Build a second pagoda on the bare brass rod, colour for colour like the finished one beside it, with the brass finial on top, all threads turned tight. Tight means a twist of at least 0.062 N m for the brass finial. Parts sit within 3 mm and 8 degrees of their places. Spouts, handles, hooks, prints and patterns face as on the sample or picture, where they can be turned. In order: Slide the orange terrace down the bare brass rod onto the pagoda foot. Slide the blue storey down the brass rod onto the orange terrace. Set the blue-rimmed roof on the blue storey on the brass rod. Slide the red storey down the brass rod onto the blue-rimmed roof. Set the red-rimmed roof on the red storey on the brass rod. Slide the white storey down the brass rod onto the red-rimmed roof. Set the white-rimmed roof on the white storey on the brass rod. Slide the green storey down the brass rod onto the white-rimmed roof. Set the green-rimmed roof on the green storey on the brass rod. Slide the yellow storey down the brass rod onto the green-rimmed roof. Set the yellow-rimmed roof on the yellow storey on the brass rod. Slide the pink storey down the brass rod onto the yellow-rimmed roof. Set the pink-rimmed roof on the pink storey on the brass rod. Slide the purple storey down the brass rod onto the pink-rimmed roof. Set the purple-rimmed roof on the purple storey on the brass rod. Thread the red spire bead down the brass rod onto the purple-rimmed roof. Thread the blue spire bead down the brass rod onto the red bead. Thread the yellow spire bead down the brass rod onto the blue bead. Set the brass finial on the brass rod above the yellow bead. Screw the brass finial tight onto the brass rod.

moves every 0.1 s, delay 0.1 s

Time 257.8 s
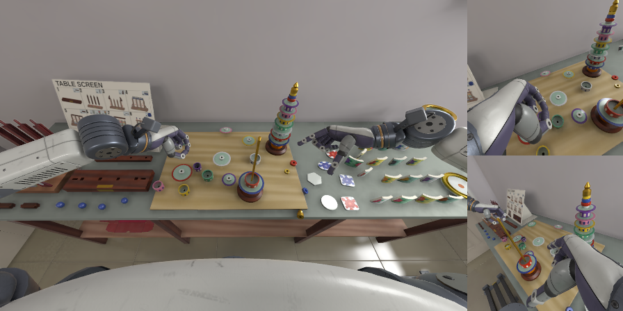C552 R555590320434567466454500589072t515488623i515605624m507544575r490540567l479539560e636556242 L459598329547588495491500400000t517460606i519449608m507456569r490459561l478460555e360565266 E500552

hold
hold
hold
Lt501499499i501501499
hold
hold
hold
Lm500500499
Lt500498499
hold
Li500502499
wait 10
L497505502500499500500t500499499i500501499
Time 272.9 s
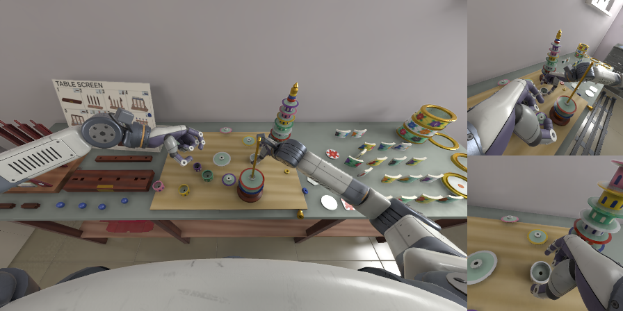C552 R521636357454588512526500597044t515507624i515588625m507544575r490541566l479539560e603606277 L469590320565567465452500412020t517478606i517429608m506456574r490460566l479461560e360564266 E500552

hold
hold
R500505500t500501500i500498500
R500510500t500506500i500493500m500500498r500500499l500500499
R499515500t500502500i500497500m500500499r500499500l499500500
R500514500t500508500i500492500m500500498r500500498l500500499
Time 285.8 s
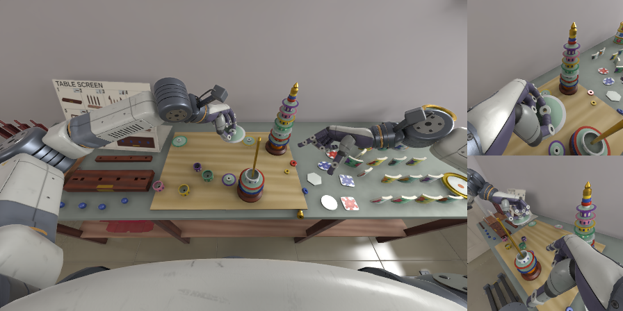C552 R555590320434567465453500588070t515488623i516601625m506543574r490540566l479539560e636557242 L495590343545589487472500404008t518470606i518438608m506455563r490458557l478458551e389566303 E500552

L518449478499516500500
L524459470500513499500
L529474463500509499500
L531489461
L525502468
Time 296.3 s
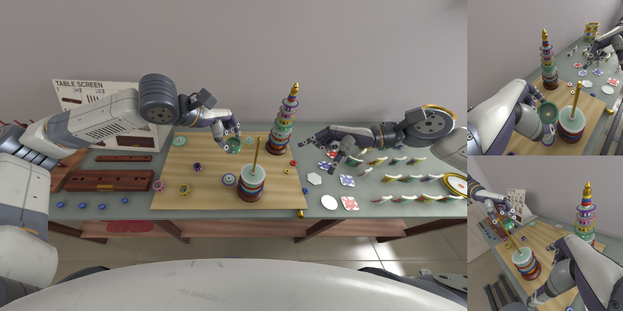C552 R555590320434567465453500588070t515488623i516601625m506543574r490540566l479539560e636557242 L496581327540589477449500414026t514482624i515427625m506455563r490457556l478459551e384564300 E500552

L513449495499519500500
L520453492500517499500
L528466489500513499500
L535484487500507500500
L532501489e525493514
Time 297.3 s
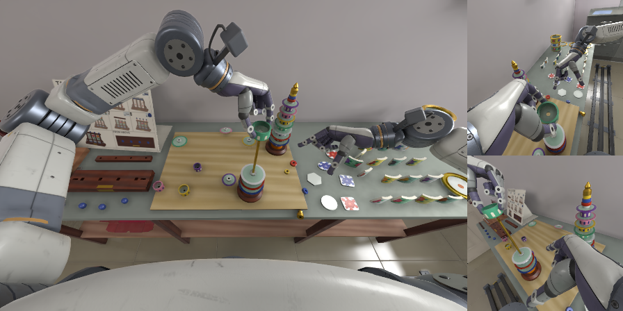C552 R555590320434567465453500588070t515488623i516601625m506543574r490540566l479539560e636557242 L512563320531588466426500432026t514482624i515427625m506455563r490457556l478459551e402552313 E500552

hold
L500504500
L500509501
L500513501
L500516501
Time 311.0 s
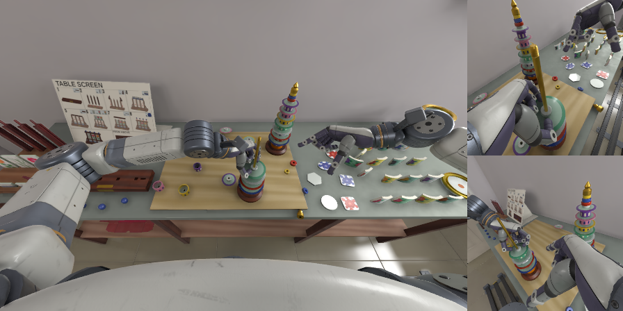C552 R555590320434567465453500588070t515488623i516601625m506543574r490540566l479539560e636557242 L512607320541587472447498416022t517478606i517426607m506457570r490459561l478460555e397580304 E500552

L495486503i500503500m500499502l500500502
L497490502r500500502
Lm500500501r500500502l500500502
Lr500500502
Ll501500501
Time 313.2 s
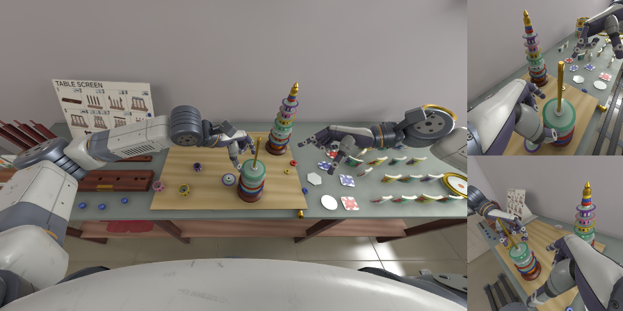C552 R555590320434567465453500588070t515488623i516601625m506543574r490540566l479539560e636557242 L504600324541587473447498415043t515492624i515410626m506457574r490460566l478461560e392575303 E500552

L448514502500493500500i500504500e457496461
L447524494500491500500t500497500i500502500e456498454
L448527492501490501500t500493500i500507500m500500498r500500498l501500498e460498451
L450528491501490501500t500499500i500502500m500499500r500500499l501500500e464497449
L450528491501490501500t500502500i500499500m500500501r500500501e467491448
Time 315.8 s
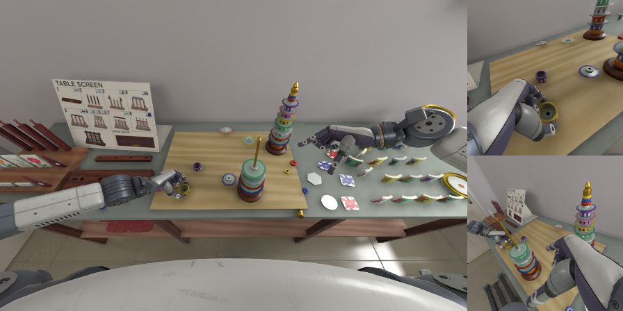C552 R555590320434567465453500588070t515488623i516601625m506543574r490540566l479539560e636557242 L445642319546588491482500402025t515481624i515426625m506456574r490460566l478461560e357569252 E500552

Lt500495499i500505499m500500499r500500499l501500499
Lt501489498i501511498m500500497r500500497l501500497
Lt501486497i502514497
Lm500500497r500500497l501500497
L500497500t501485497i502515497m500500497r500500497l501500497
L500490500i501515497m500500497r500500497
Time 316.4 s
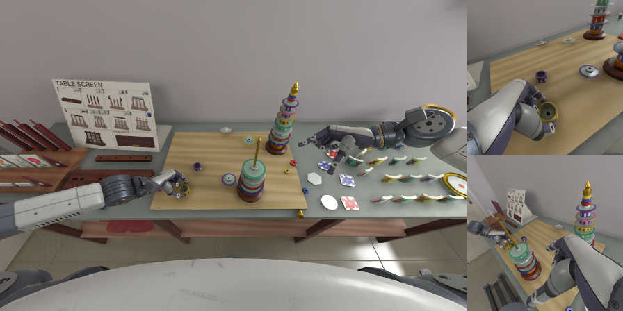C552 R555590320434567465453500588070t515488623i516601625m506543574r490540566l479539560e636557242 L445642319546588491482500402022t515479624i516428625m506456570r490460562l479461556e357569252 E500552

L505481501t501485497m500500497r500500497l500500498
L514472503m500500497r500500497l500500498
L526466505
L538465507m500500497r500499498l500499498e509512526
L547466508e516519538
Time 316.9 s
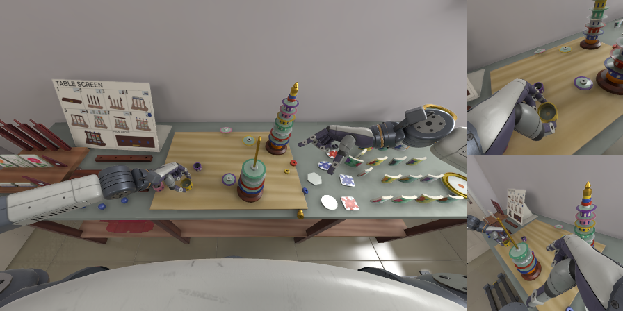C552 R555590320434567465453500588070t515488623i516601625m506543574r490540566l479539560e636557243 L450632320546588492482500402022t515479624i515428625m506456566r491460558l479461553e357568254 E500552

L549466509e522521545
L547464509500499500500m500499499r499499499l500499499e525519547
L545461508e528514549
L541458508e531506549
L537454508r500498499l500499499
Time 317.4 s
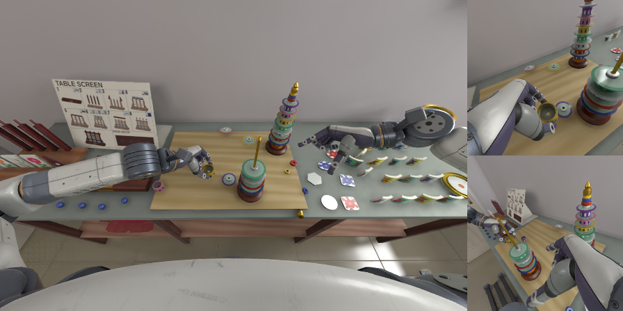C552 R555590320434567465453500588070t515488623i516601625m506543574r490540566l479539560e636557242 L475612324546588492483500402022t515479624i515428625m506455563r490459557l478459551e368577275 E500552

L533450507
L529447507
L525446506
L522445506
L521444506e526468531
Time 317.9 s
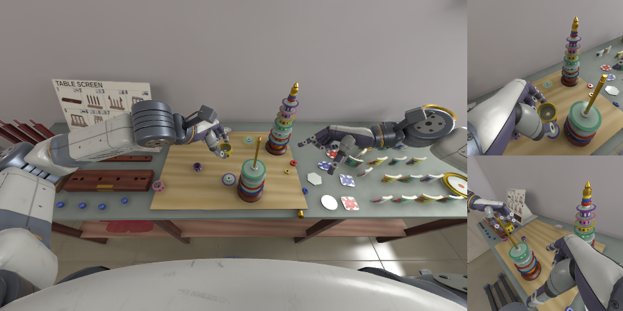C552 R555590320434567465453500588070t515488623i516601625m506543574r490540566l479539560e636557242 L490587327546588492483500402022t515479624i515428625m506455563r490457556l478458550e382572296 E500552

L521445507
L523447503
L528451497
L533464486
L535483476
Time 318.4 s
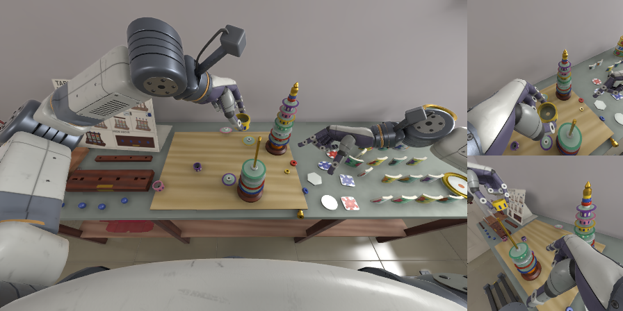C552 R555590320434567465453500588070t515488623i516601625m506543574r490540566l479539560e636557242 L502562328546588492482500402022t515479624i515428625m506455563r490457556l478458550e397556310 E500552

L529500475
L517510483
L506511493
hold
L500502500
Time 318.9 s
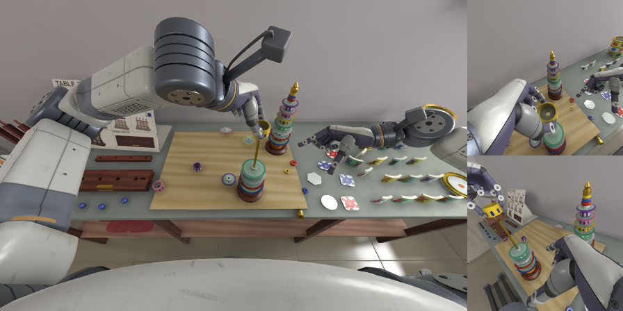C552 R555590320434567465453500588070t515488623i516601625m506543574r490540566l479539560e636557242 L512562320546588492483500402022t515479624i515428625m506455563r490457556l478458550e410553316 E500552

hold
Lt500485497
L500501500
L499504500
L499509499
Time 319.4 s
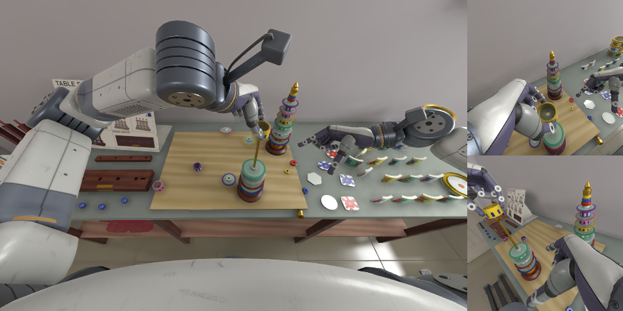C552 R555590320434567465453500588070t515488623i516601625m506543574r490540566l479539560e636557242 L512563320546588492483500402022t514479624i515428625m506455563r490457556l478458550e410553316 E500552

L500513499
L500517500
L500521500e496509497
L500527500
L500538500500501500500
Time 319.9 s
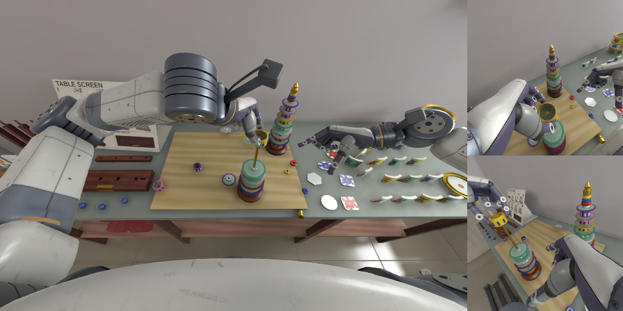C552 R555591320434567465453500588070t515488623i516601625m506543574r490540566l479539560e636558242 L512571320546588492483500402022t514479624i515428625m506455563r490457556l478458550e408558315 E500552

L500549501
L500554501500501500500
L500552500500501500500
L499542500500501500500e492525490
L500531500e494517493
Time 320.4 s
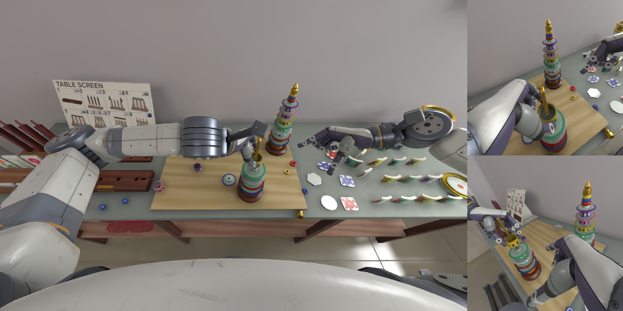C552 R555591320434567465453500588070t515488623i516601625m506543574r490540566l479539560e636557242 L512593320546588491481500402022t514479624i515428625m506455563r490457556l478458550e405573311 E500552

L500517500e497508497
L500508500
hold
L500500500
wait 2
Lt501486498i502512498
Lt501496501i501501501m500500501r500500501
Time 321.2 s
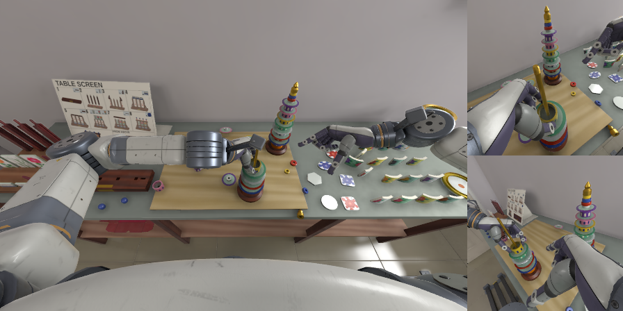C552 R555590320434567465453500588070t515488623i516601625m506543574r490540566l479539560e636557242 L512601320546588491481500402022t514479624i515428625m506455563r490457556l478458550e403576309 E500552

Lt501512502i500484502m500501505r500502502l500501501
Lt500525500i500474500m500500507r500502506l501503503
Lt500530498i500472497m500499507r500502508l501502504
Li500482496m500500506l501501507
Lt500511498m500501504r500500504
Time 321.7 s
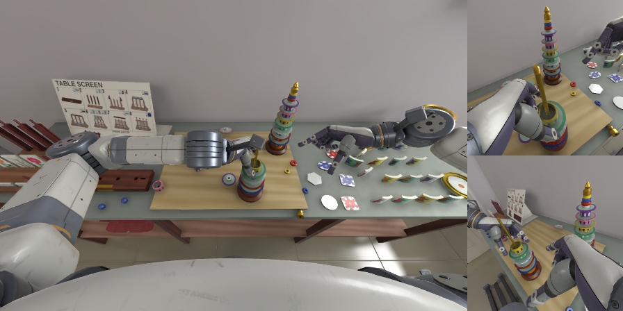C552 R555590320434567465453500588070t515488623i516601625m506543574r490540566l479539560e636557242 L512601320546588491481500402058t515502625i515402626m506456570r490459562l479461553e403576309 E500552

Lr500500502
Ll500500502
L497498501t500489502i500511502
L492494502
L483486503t500486499i500513500
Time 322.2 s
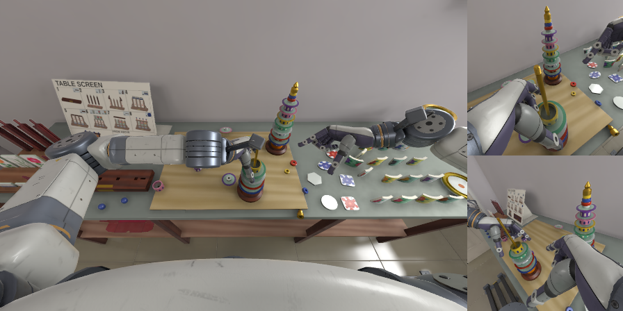C552 R555590320434567465453500588070t515488623i516601625m506543574r490540566l479539560e636557242 L511601320546588491481500402067t515509624i515398625m506457574r490460566l479461559e403576309 E500552

L472476505t500490495i500511492
L466476515500499500500t500491491i500511487
L466484529500497500500t501489484i501511484
L473500543500494500500t501489487i501510490e478493486
L483513550500492500500t500497498i499500500e491500493
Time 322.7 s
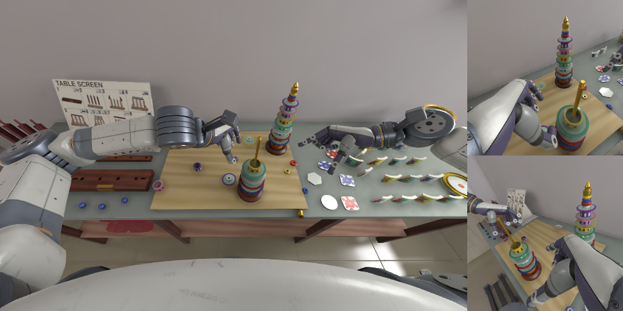C552 R555590320434567465453500588070t515488623i516601625m506543574r490540566l479539560e636557243 L499592326546588492482500402036t516489615i515420612m506457574r490460566l479461560e391570304 E500552

L491522554500491500500t499497500i500502499m500500499r500500499l500500499
L497527554500490500500t500498497m500500501r500500501l501500500
L502529553501490500500t501498495i501502497m500500501r500500501l501500500
L509530550501490500500i501502499
L516533547500490500500t500499499e532514515
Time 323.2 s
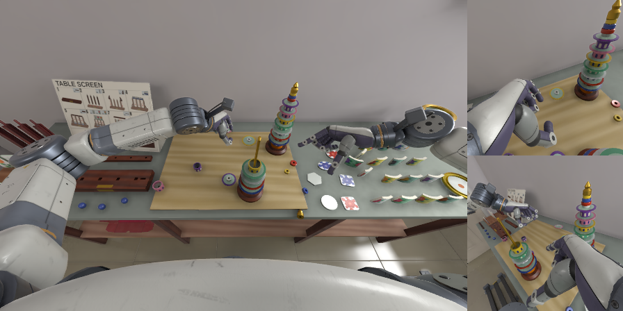C552 R555590320434567465453500588070t515488623i516601625m506543574r490540566l479539560e636557242 L495603354547588499498500400026t516482607i516425608m506457575r490460566l479461559e392574303 E500552

L523534544500490500500t500496500i500505499m500500498r500500498l500500499
L528535542501490501500t500499500i500501500m500500499r500500499l499500500
L530536540501490500500t501499500i500499500
L531535539501490500500m500500501r500500501l500500501
L531536538500490500500e551513510
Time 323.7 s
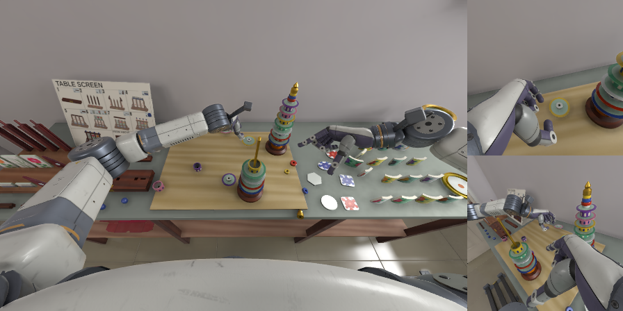C552 R555590320434567465453500588070t515488623i516601625m506543574r490540566l479539560e636557242 L506620376547588506514500401023t517480606i517427607m506457574r490460565l478461559e410582310 E500552

L528537532501492500500e548511507
L520537524501494500500
L512534514501496500500
L506527506
L503517501
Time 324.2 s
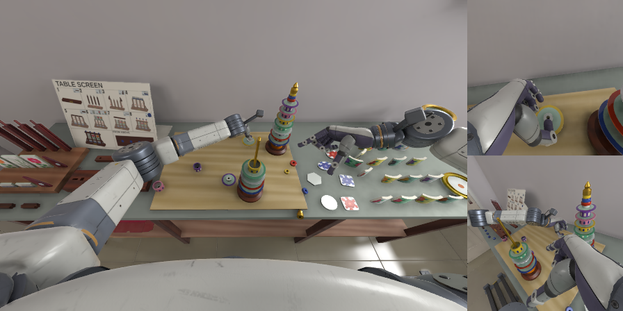C552 R555590320434567465453500588070t515488623i516601625m506543574r490540566l479539560e636557242 L515636389545588511524500403023t517480606i517427607m506456574r490460566l479461560e430588313 E500552

hold
hold
hold
L500505500t500498500i500501500
L499511500t500497500i500502500m500500499r500500499l500500499
L499515499i500503500m499500500r499500500l500500499
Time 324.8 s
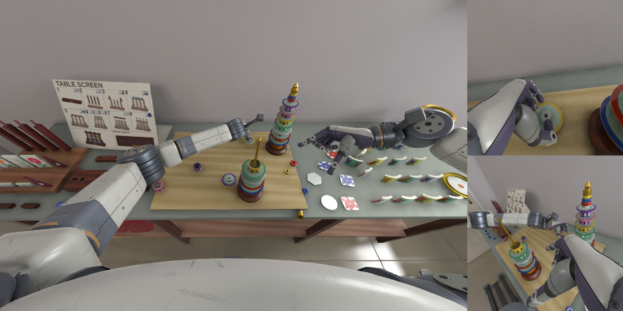C552 R555590320434567465453500588070t515488623i516601625m506543574r490540566l479539560e636557243 L516641389545588512525500403023t517479606i517427607m506456574r490460566l479461560e432590312 E500552

L500515499m500500499r500500499
L501512500t500497500i500504500m500500501r500500501l500500501
L500508500t500497500i500505500
Lt500497500
Lt500497500i500505500
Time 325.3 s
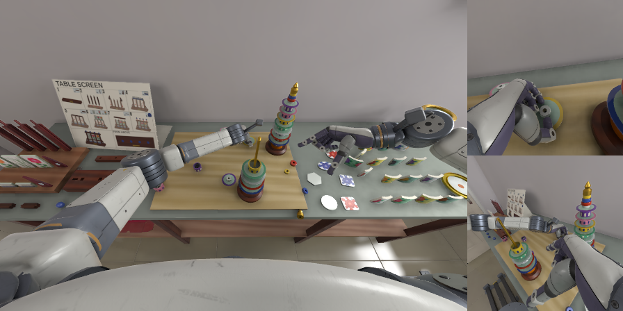C552 R555590320434567465453500588070t515488623i516601625m506543574r490540566l479539560e636557242 L516647389545588512525500403016t517475606i517432607m506457574r490460566l478461560e433593310 E500552

hold
Lt500497500i500505500
Li500505500
Li500500501
Lt500499499i500502499m500500499r500500499l501500499
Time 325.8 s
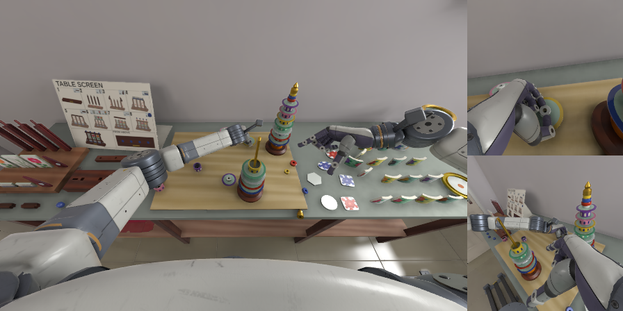C552 R555590320434567465453500588070t515488623i516601625m506543574r490540566l479539560e636557243 L516647389545588512525500403009t517471606i518438608m506457575r490460567l478461560e433593310 E500552

Lt500496498i501504497m500500497r500500497l501500497
Lt501494497i502507496
L501497500i501507497m500500497r500500497l501500497
L501491500t500495498m500500497r500500497l501500497e498493504
L501480497500501500500t500498499i500505498m500500497r500500497
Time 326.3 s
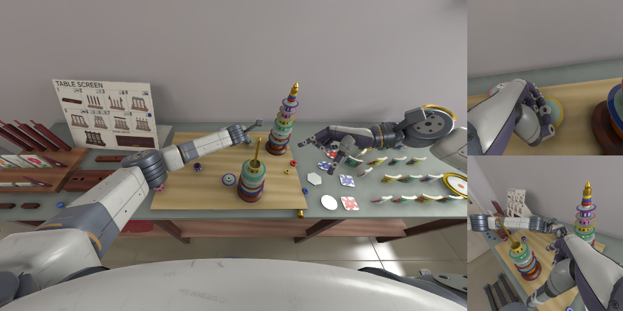C552 R555590320434567465453500588070t515488623i516601625m506543574r490540566l479539560e636557242 L516647389545588512525500403008t518470606i518437607m506457571r490460563l479461557e433593310 E500552

R500500500 L502470490500503500500t500499499m500500497r500500497l500500498
L505463479500507500500t500498499i501505498m500500497r500500497l500500498
L508461468500511500500t500497499i501506498m500500497
L509461461500514500500t500496498m500500497r500499498l500499498e476485503
L509460458499515500500i501507497e477482504
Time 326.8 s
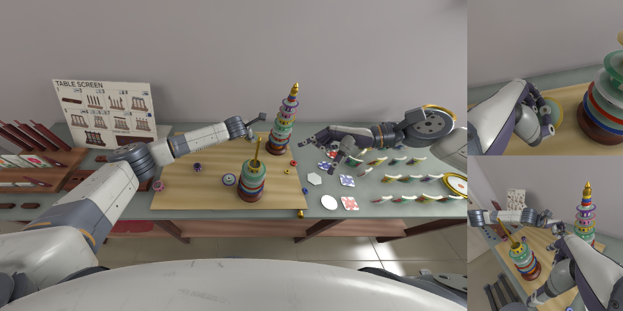C552 R555590320434567465453500588070t515488623i516601625m506543574r490540566l479539560e636557242 L518633381546588508517501401008t518470606i518437608m506456566r490460559l479461553e427588312 E500552

L507458459499516500500t500495497i501508496m500499498r500499498e479480504
L505455461499516500500t501494497i502509496r499499499l500499499e481480503
L501453465500516500500m500499499r499499499e481477503
L498451468500515500500t500494497m500499499r500499499l500499499e482475503
L495449471500515500500r500499499e483473503
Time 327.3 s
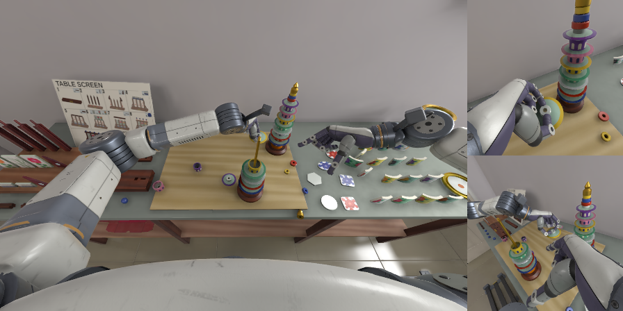C552 R555590320434567465453500588070t515488623i516601625m506543574r490540566l479539560e636557243 L521610360546588495489501401008t518470607i518438608m506455563r490459557l478459551e416579314 E500552

L494447473499515500500e482471502
L492447475499516500500
L492445475499516500500
L492446475500515500500
L492446475500515500500
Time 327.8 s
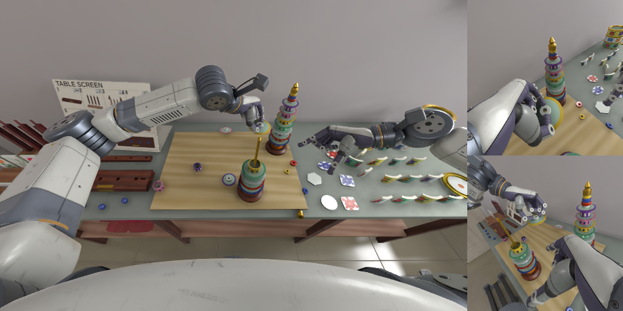C552 R555590320434567465453500588070t515488623i516601625m506543574r490540566l479539560e636557242 L517584346544588483464500407009t517470607i518438608m506455563r490458556l478458551e408565315 E500552

L493451471500514500500
L493459463499512500500e491477498
L494473456499508500500
L496488453499504500500
L498501461
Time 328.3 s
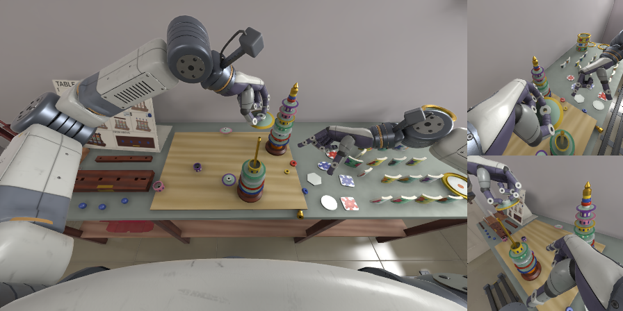C552 R555591320434567465453500588070t515488623i516601625m506543574r490540566l479539560e636557243 L513565328540589476447500415009t517470607i518438608m506455563r490458556l478458551e404554314 E500552

L499510477
L500511491
hold
Lt501495497i501507496r500499500
L500500500t500498498i500505497
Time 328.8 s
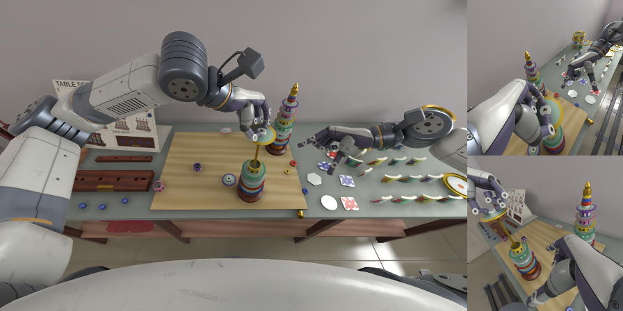C552 R555591320434567465453500588070t515488623i516601625m506543574r490540566l479539560e636557242 L513568319539588475447500415009t517470607i518438608m506455563r490458556l478458551e402555313 E500552

Li500504498m500501501l500500501
L500501500r500500501
L499503501498500499500t500499499m500501502
L498507501497500499500
L498511501
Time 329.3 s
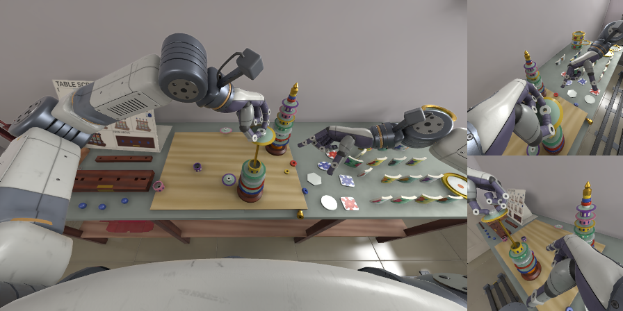C552 R555591320434567465453500588070t515488623i516601625m506543574r490540566l479539560e636557242 L513569320540588473447499415008t518470607i518438608m506456564r490457557l478458552e402556313 E500552

L499514500499500500500
L500517500
L500521500
L500530500
L500539500
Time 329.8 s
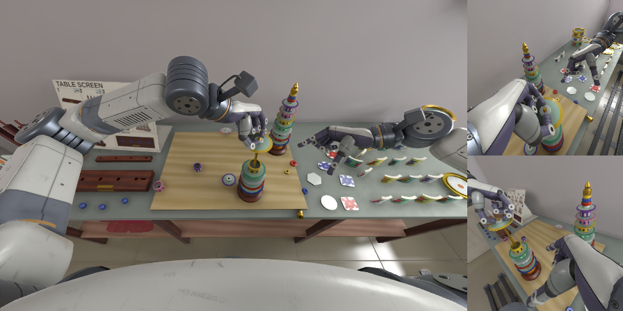C552 R555591320434567465453500588070t515488623i516601625m506543574r490540566l479539560e636557242 L512576320540587472447498415008t518470607i518438608m506456565r490457557l478458552e401561312 E500552

L500546500
L500546500e493526491
L500538500e495519493
L500527500i501503498r500500501l501501501
L500515500t500499500i500501500r500500501l500500501
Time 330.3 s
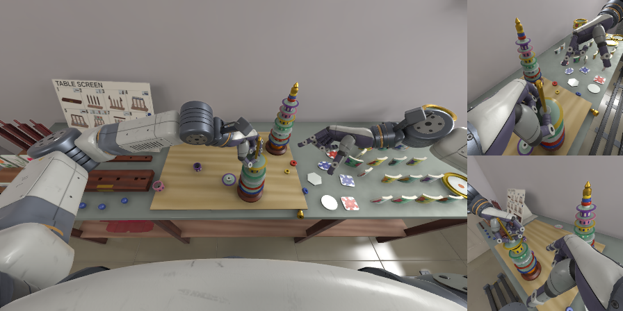C552 R555590320434567465453500589070t515488623i516601625m506543574r490540566l479539560e636557242 L513595320540587472447498416008t518470607i518438608m506456565r490457557l478458552e398572308 E500552

L500507500t500501500i500499500r500500499l500499500
Lt500504501i500497500r500500499l500499499
L500501500t499506500i499495499
Lt499509501i499491499m500501504r500501504l501502503
L500499500t499505500i499493500m500500506l500501503
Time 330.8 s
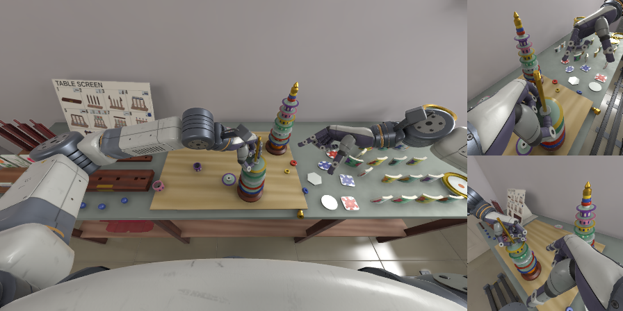C552 R555590320434567465453500588070t515488623i516601625m506543574r490540566l479539560e636557243 L513599320540587472447498415015t517475607i517433608m506456565r490458557l478458552e398574307 E500552

L498494501t500502499m500500506l500502505
L496489502t500499499i500499500m500500505r500500502l500500503
L495485503i500501500r500500502
L495485503m500500502l500500502
L496490503r500500502
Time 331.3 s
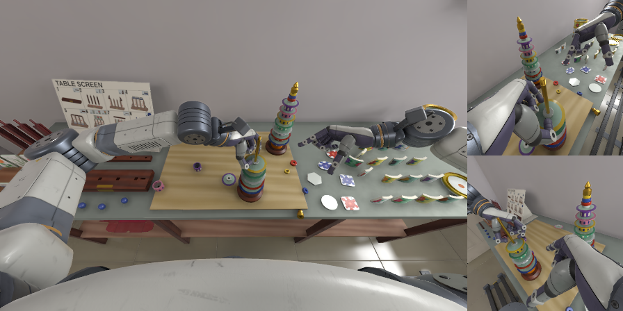C552 R555590320434567465453500588070t515488623i516601625m506543574r490540566l479539560e636557242 L511596320540587472447498415021t517478606i517428608m506457573r490459562l478460557e397572307 E500552

hold
Lr500500502
Ll501501501
Lr500501501
Lt500501501i500499502
Lt501505508i499492510
Lt502517516i498479516
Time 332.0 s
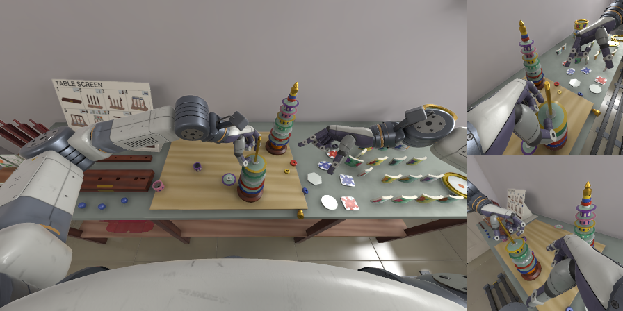C552 R555590320434567465453500588070t515488623i516601625m506543574r490540566l479539560e636557243 L510593321540587472447498415021t517478607i517428609m506457574r490459565l479461560e396571307 E500552

Lt500527515i499473513r500500501
Lt499528507i500480505
Lt498516501i501488499
Lt498506500
Lt498503499
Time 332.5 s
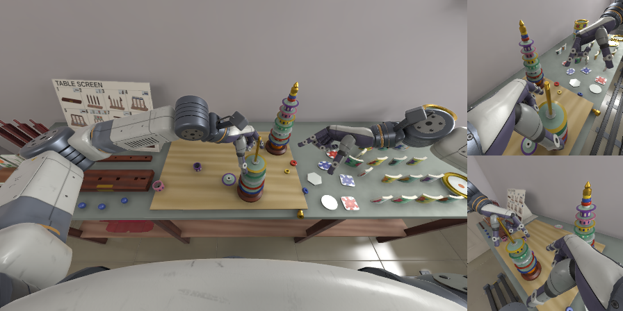C552 R555590320434567465453500588070t515488623i516601625m506543574r490540566l479539560e636557242 L510593321540587472447498415069t517510623i515396624m506457574r490460566l479461560e396571307 E500552

hold
Lt500501500
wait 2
L495498503t500494502i500506502
L488495507t500486502i500518502
L474491513500499500500
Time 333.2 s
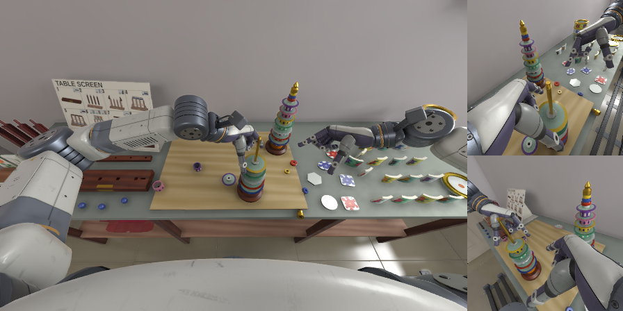C552 R555590320434567465453500588070t515488623i516601625m506543574r490540566l479539560e636557242 L509593322540587472447498415067t515509624i515398625m506457574r490460566l479461560e396571307 E500552

L462492516500498500500t500490500i500511500
L450501513500493500500t499493499i499508499
L446513505500489500500t499492499i499504499e455497460
L444522498501487500500t500497500i500504500
L444525496501487501500t500496500i500505500r500500499
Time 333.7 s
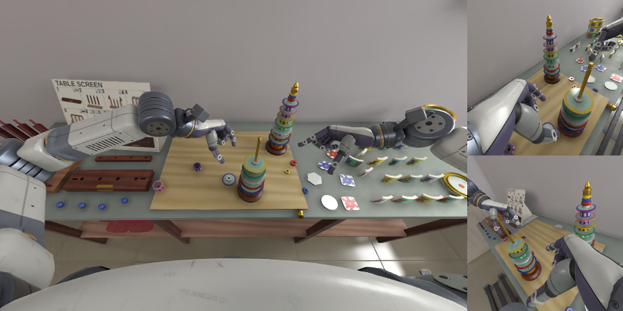C552 R555590320434567465453500589070t515488623i516601625m506543574r490540566l479539560e636557242 L488594327543587477456498410040t515492624i515417625m506457574r490460566l479461560e380569295 E500552

L444526495500486501500t500496500i500501500r499500500
L445526496500486501500t500496500i500504500
L445526496500486500500t500498500i500498500
L445526495501486501500
L445525495501485501500i500498500
